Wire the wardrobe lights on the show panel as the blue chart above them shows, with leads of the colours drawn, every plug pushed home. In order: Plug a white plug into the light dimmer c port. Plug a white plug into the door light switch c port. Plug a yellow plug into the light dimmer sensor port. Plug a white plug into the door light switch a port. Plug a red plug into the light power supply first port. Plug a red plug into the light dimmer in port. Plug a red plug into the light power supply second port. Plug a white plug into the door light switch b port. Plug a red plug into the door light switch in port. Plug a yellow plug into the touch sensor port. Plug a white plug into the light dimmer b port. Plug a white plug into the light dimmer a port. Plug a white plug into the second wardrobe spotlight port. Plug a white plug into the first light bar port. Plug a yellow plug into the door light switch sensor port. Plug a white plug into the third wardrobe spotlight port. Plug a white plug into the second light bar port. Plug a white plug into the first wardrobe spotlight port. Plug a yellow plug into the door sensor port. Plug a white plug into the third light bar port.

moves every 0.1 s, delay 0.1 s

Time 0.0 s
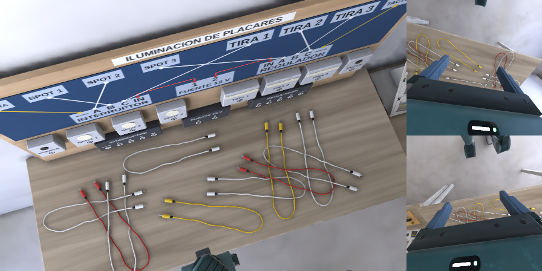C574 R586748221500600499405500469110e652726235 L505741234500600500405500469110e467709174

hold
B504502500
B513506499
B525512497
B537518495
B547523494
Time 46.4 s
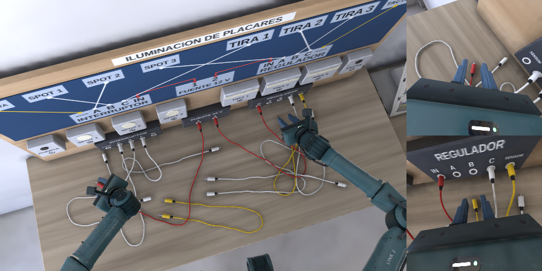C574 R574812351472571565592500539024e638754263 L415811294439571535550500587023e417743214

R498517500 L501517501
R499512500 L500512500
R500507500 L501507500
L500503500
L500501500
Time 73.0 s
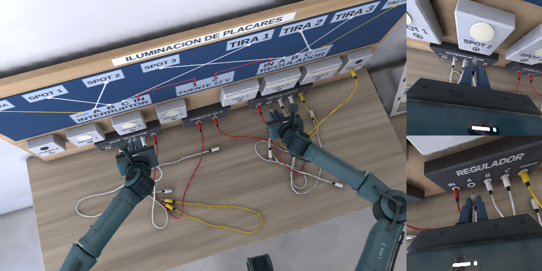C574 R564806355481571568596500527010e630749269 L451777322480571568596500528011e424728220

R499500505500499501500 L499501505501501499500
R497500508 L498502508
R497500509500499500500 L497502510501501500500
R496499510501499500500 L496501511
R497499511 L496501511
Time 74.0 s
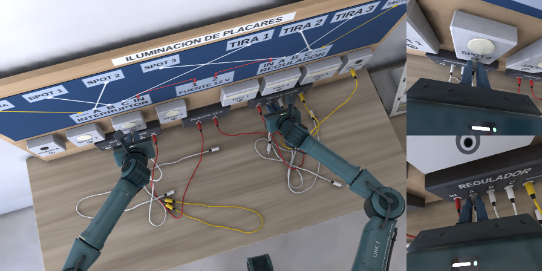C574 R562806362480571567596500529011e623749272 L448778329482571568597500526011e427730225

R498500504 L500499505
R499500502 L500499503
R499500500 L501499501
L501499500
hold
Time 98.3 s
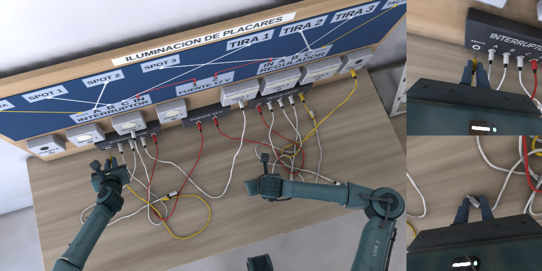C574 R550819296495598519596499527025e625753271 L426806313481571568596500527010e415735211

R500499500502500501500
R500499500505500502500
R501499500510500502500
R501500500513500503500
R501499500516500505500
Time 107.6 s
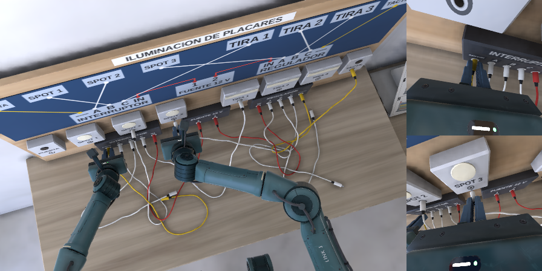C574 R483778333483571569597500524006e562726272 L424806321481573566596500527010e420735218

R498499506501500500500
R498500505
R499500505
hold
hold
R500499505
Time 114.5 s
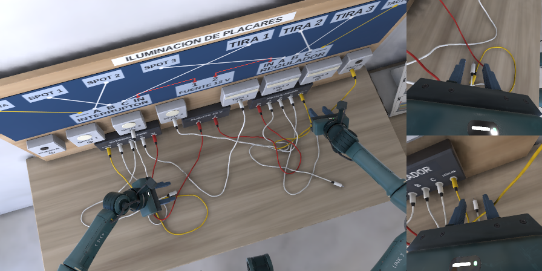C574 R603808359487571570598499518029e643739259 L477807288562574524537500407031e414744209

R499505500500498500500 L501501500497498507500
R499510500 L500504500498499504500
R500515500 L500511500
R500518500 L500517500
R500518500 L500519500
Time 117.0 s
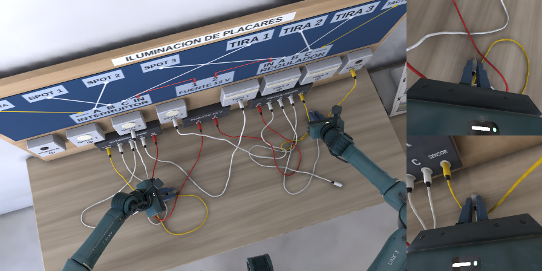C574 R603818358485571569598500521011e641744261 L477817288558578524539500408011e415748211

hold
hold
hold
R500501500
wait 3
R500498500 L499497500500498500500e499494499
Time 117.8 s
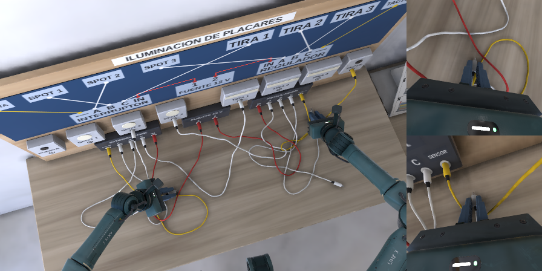C574 R603818358485571569598500521011e641744261 L477817288558578524539500408011e415748211

R500496500500500501500 L499488500500496500500
R500490500 L499472501500493499500
R499486500 L500458501500491499500
R499481500 L500451500500490499500
R499479500e503488496 L499450500501489499500
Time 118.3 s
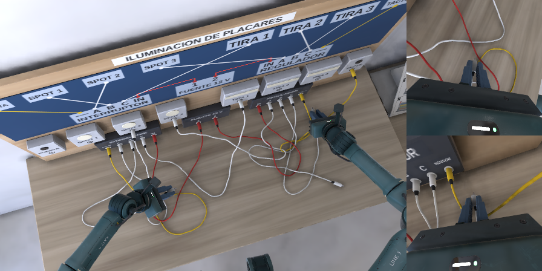C574 R603813358485571569598500521011e643742260 L477802288555577532550500413011e413739207

R500476500 L495453501501487499500e496474486
R499475499 L491460503501486499500e497475486
R497477498 L483472505500485499500
R493478497500499500500 L476485506500484499500
R487478496 L469492508501482499500
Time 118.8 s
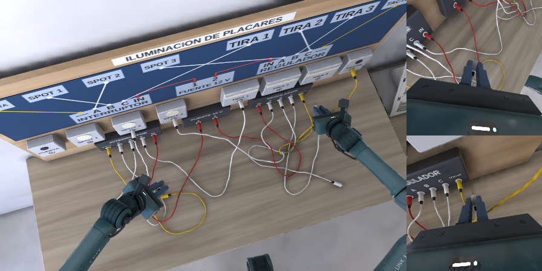C574 R601801358484571569598500522011e645736258 L470784290546576546571500429011e411728199

R483479494500499500500 L467495509502481499500
R478480492500499500500 L466496509501481499500
R475482490500498500500 L467496509501481500500
R473482489 L466497508501481500500
R471482488500498500500 L466496508502481500500
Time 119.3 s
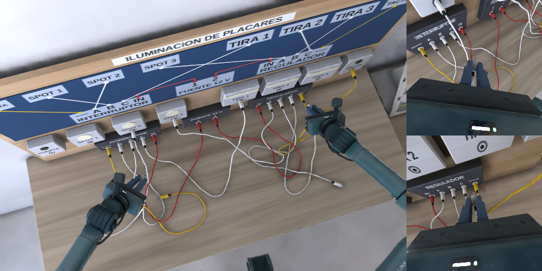C574 R590790354483571569597500524011e644733258 L453782295529575560590500457011e409727193

R471482489 L466496508502481500500e500493494
R472482490500499500500 L466496508501481500500
R473484491500499500500 L467496508501481500500
R474484492500498500500e490489506 L466496508501480500500e499504500
R477487497 L466496508502481500500
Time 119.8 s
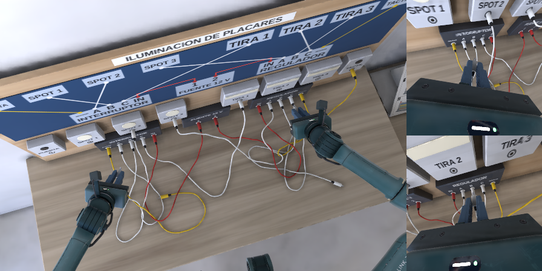C574 R575781349481570568596500526011e640729261 L436780299507573568600500490011e409725192

R481490502 L466497508502481500500
R486494508 L469496511502482500500
R490496512500499500500 L473497515501483500500
R493498514 L480498520501486500500
R495499513 L486499523501490500500
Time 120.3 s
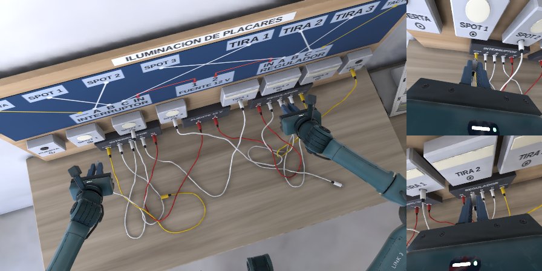C574 R568778353480571568596500528011e634727265 L421778306486571569598500521011e410725197

R497500509 L492499519501493500500
R499500506 L495500513500496501500
L498500506500498501500
hold
L500499500
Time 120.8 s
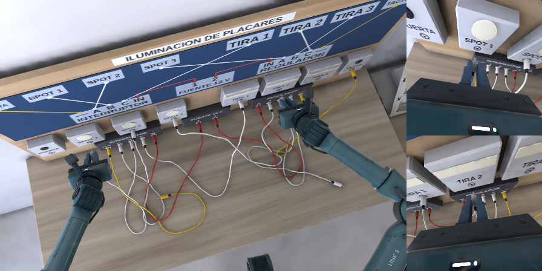C574 R568778356480571568596500528011e632727266 L418778312480571568596500528011e413725203

hold
hold
hold
R499500502 L500499502501500500500
R498500505500499501500 L499499505502500500500
R497501508500498501500 L498498508502501500500
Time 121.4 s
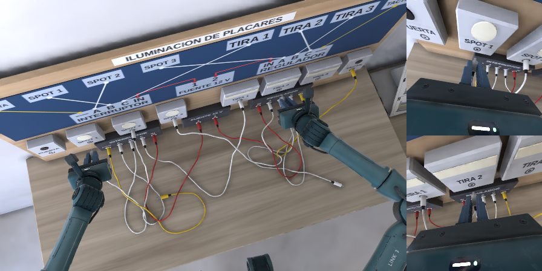C574 R567778357480570568596500528011e631727267 L418778313480570569596500528011e413725203

R497501510501498500500 L497498510502501501500
R496501511 L497498511
R496500511501499500500 L497499511502500500500
R497500511 L497499511
R496499511 L497500511e506497510
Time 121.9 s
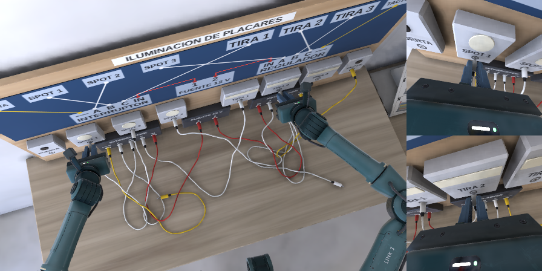C574 R566779362478570568595500530011e628728269 L417778318481568571596499527011e415726207

R496499511 L496499512e506497510
R496499511 L497498512
R497500508 L497498509
R498500504 L498498507
R498500502 L498498505
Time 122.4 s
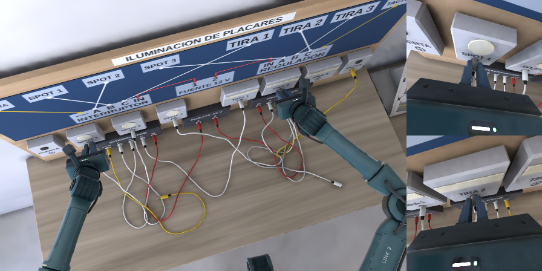C574 R566778363479570568595500530011e626728270 L416778319481569570596500527011e416725209

R499500500 L499498503
L499498503
L499498503
hold
hold
L499499505
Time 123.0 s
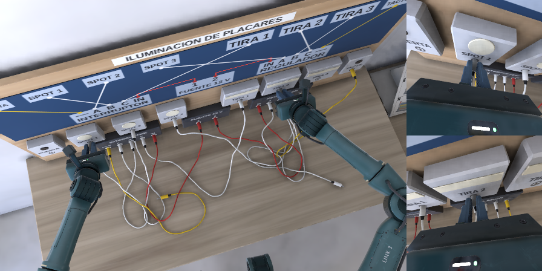C574 R566778363478570568595500530011e626728270 L416778319481569570596500527011e415725208

L498499508501500500500
L497499510500500500500
L496500512
L497500510
L498500506
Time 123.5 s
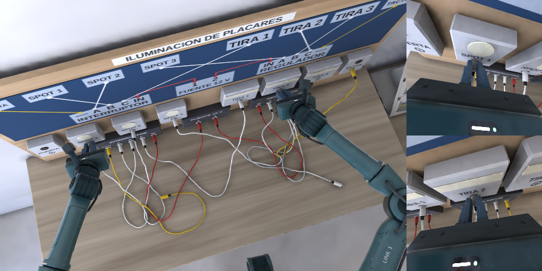C574 R566778363478569569595500530011e626729270 L416778320481570569596500527011e416725209

L499500502
L500500500
hold
hold
R499500500500500500514 L501499500500500500514
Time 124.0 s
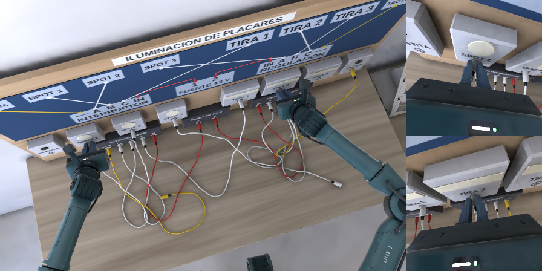C574 R566778363478570568595500530011e627728270 L416778320481569570596500527011e416725209

R499500500500500500513 L500499500500500500513
L500500500
hold
L500500499
R502498496 L501498496500499500500
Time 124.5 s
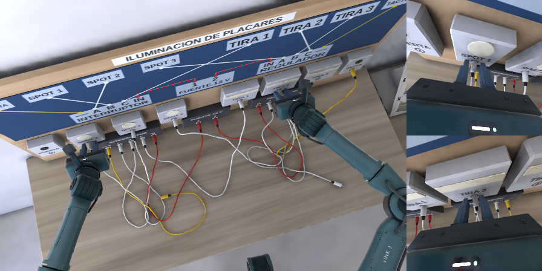C574 R565778363478570568595500530024e626728270 L416778320481569570596500527024e416725208

R504495491500502500500e506493495 L502494491500498500500
R506489483500504500500 L505489483500497500500
R508486477500505500520 L507486477500496500520
R511487473500507500500 L510487475500493500500
R514492473499510500500 L513491477500490500500e499489491
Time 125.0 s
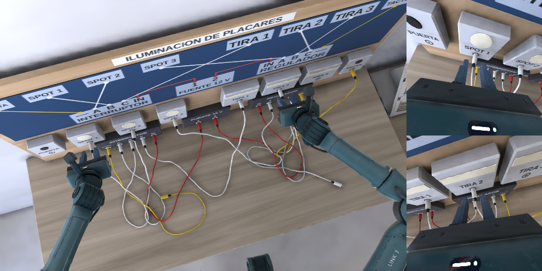C574 R568773354483569570597500523037e633725265 L419772311476569569594500534036e413723201

R516501475499514500500 L518497482499486500500
R519507476500517500500 L522502485499483500500
R520511477500518500500 L524505488499482500500
R521512477500519501500 L524506489500481499500
R521512477499519500500e504500497 L524506489500481499500
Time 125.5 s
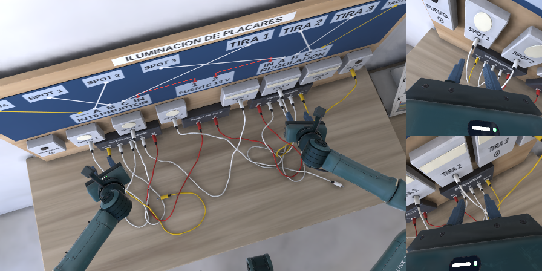C574 R578776341504570572600501494044e638725261 L430773303457569558580500560044e417718207

R521513477499520500500e503500498 L524507488499481500500
R521512477500520500500e501500499 L525507488499481500500
R521514477499519500500 L525507488500481500500
R521512477499519500500 L525506489500481500500
R521512477499519500500 L525506489499481499500
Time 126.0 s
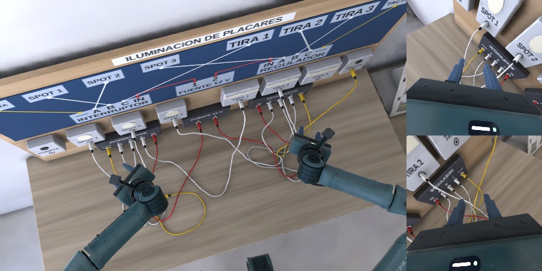C574 R589782329528570565592501460044e640726260 L443776296440569540555500583044e428716220

R521512477500519500500 L524507488499481499500
R521513476500519500500 L525507488500482499500e525501523
R521513476499519500500 L525507488500482500500e526501522
R521513476499520500500 L525506488500481500500
R520512476500520500500 L525506488499481499500
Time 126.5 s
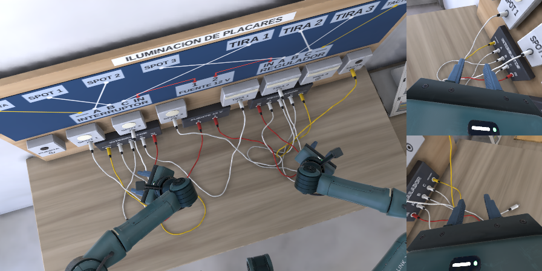C574 R600789316548571552573501431044e640728260 L455779290431570518524500597044e441717232

R520512476500519500500 L525507488499481499500e527503517
R520512476499519500500 L525507488500481499500e530498515
R521513476499519500500e503504498 L525507488500481500500e530497513
R521512476500519500500 L521512490500483500500e528500512
R520512476500519500500 L517519492500484499500e525503511
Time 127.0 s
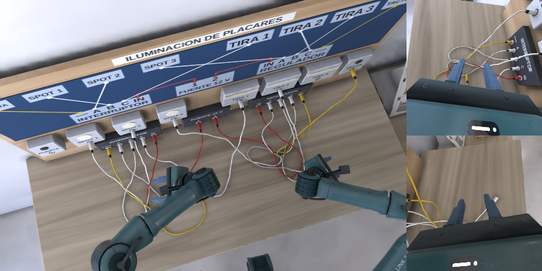C574 R611795303563570533545501411044e642731259 L468784284429570494491500600044e456717239

R519513476499519500500 L510529495500485499500e521510511
R518515479499518500500 L505536498500487499500
R514519484500516501500 L501541499500489500500
R509521489500514500500 L500538500500491500500
R504519495500510500500 L500530500500493500500
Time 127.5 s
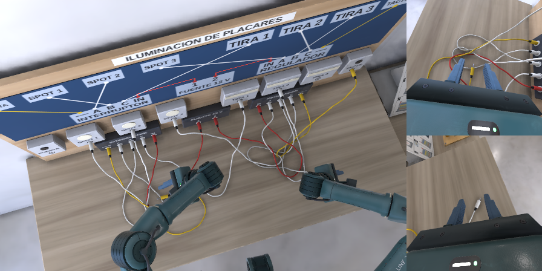C574 R619804294570571512516500401044e644736259 L471802282433571478469500595044e463728245

R501514498500506500500 L500519500500495499500
R499508500 L500509500
hold
R500500500 L500500500
hold
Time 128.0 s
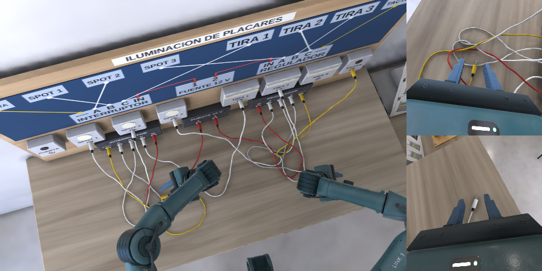C574 R619807293570571508511500401044e643737260 L471807282434571475464501593044e464732246

hold
hold
R501504501499499500489 L500503501500501502480
R501508503499498500500 L500508502500503504500
R502515505500497500500 L499515503499504505500
R503518505500497500500 L499519504498505506500
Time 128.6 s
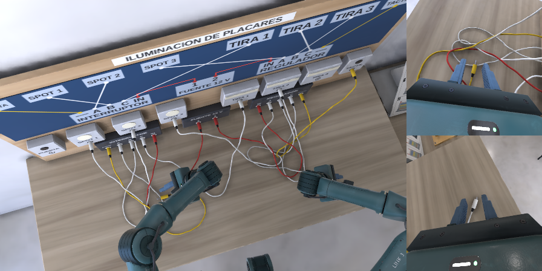C574 R619810294570571509513500401033e642738260 L471809283431569477467499594029e466734246

R502519504 L499520504498504505500
R501516503500498500500 L500517502499503503500
R500511502 L499511501
R500506500 L500506500
L500503500
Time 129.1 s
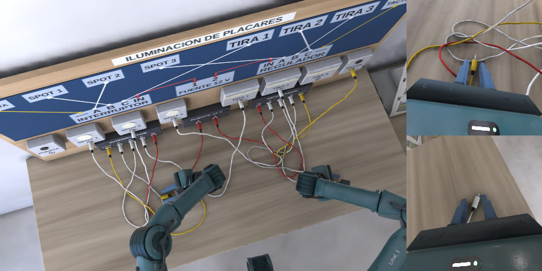C574 R620817295570571511516500401033e641741262 L470817284426564479472500596024e470740248

hold
R500500500
R500500500500500500467 L500500500500500500476
hold
hold
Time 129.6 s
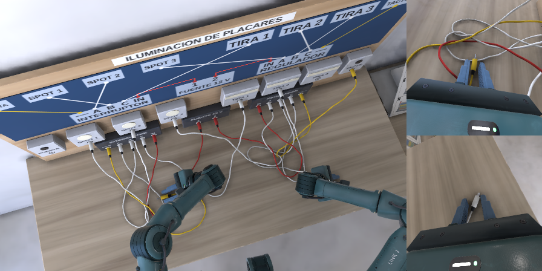C574 R620818295570571511516500401021e641741262 L470817284426564479472499596012e470741248

hold
hold
hold
L500499500
R500496500500499500500 L500493500500502500500
R500490500500497500500 L500484500500503500500
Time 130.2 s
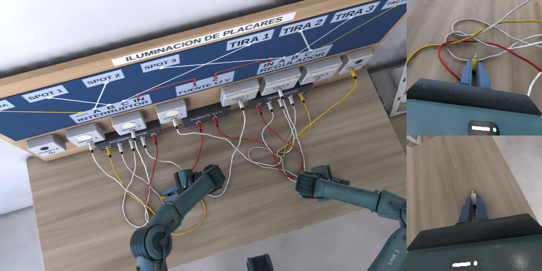C574 R620817295570571511516499401011e641741262 L470817284426564479473500596011e470740247

R500482503500493500500 L500471500500506500500
R499478507500490500500e509487492 L500460500500508499500
R497478513500486500500 L500452500500510499500
R495480518500484500500 L499450500500511500500
R493483524500482500500 L496453501499512500500
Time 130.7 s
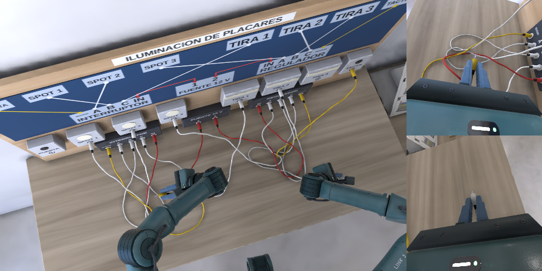C574 R619807300566571525536499407011e645736258 L470796284424565491488499599011e464723244

R493485526501481500500 L490459501499513500500
R493486527501481500500 L479471502500515499500
R492486527500481500500 L470482503500516499500
R492485527500481499500 L462491505500517499500
R492486526500481500500 L459495505500518500500
